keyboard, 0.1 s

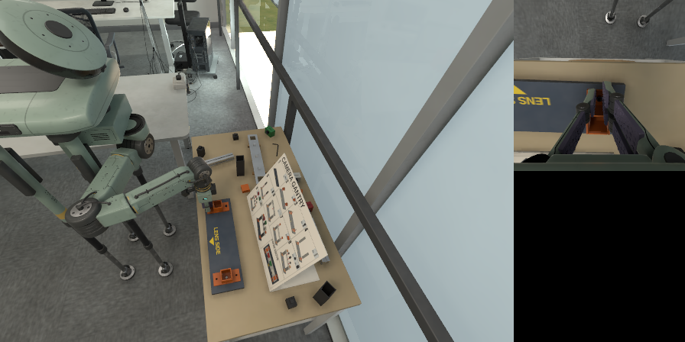R -180 900 564, 0 100 -1, -23 1 97, 10. Base. Camera 939, 3 76 65, 100 -4 0

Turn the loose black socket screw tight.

> d2 s1 q12 z14
